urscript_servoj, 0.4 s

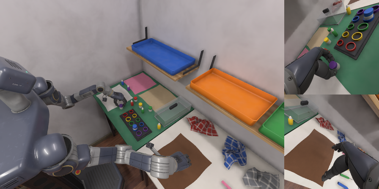R joints 10 48 42 97 -4 -109 -50, 479 -431 163, 0 0 -100, 100 0 0, 96, tips 15 -12 123, 21 106 124, 4 106 125, -13 107 122, -28 104 102. L joints 65 38 -78 102 42 -70 -5, 489 197 39, 0 0 -100, -88 47 0, 29, tips 15 -25 124, 23 -70 125, 6 -69 125, -9 -40 66, -22 -39 60. Torso joints 521. Base. Camera 233 -584 915, 37 62 -69, 82 -56 -6
servoj([0.1674, 0.8433, 0.7355, 1.6894, -0.0653, -1.9066, -0.8748]) # right
rq_move(0) # right
set_thumb([0.015, -0.012, 0.123]) # right
set_index([0.021, 0.106, 0.124]) # right
set_middle([0.004, 0.106, 0.125]) # right
set_ring([-0.013, 0.107, 0.122]) # right
set_little([-0.028, 0.104, 0.102]) # right
servoj([1.1398, 0.6700, -1.3569, 1.7866, 0.7417, -1.2279, -0.0878]) # left
rq_move(177) # left
set_thumb([0.015, -0.025, 0.124]) # left
set_index([0.023, -0.070, 0.125]) # left
set_middle([0.006, -0.069, 0.125]) # left
set_ring([-0.009, -0.040, 0.066]) # left
set_little([-0.022, -0.039, 0.060]) # left
set_torso([0.521])
set_base([0.000, 0.000, 0.0000])

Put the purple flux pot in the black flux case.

rq_move(192) # left
set_thumb([0.015, -0.028, 0.124]) # left
set_index([0.024, -0.065, 0.125]) # left
set_middle([0.006, -0.065, 0.125]) # left
set_little([-0.021, -0.039, 0.059]) # left
set_base([0.000, 0.000, -0.0001])
